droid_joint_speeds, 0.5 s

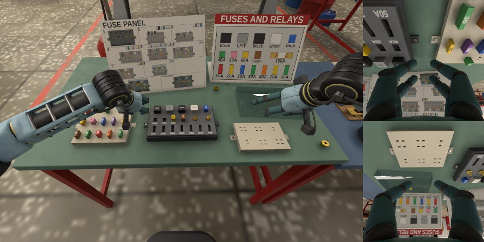R joints 65 81 -58 130 -111 77 138, 474 -295 170, 50 1 -87, -2 100 0, 41, tips 18 -29 131, 19 29 131, -19 66 131, -19 -66 131. L joints 60 46 -65 112 -135 84 150, 546 167 93, 52 1 -86, -1 100 0, 24, tips 18 20 131, 19 -20 131, -19 -20 131, -19 20 131. Torso joints 697. Base. Head 0 52. Camera 129 -1 540, 62 0 -78, 0 -100 0

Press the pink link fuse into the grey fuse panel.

[0.00, 0.00, 0.00, 0.00, 0.00, 0.00, 0.00, 0.63, 0.000, 0.000, 0.000, 0.000, 0.000, 0.000, 0.000, 0.000, 0.000, 0.000, 0.000, 0.000, -0.12, 0.64, 0.13, -0.03, 0.37, -0.43, -0.45, 0.78, 0.000, 0.000, 0.000, 0.000, 0.000, 0.000, 0.000, 0.000, 0.000, 0.000, 0.000, 0.000, 0.001, 0.000, 0.000, 0.000, 0.00, 0.00]
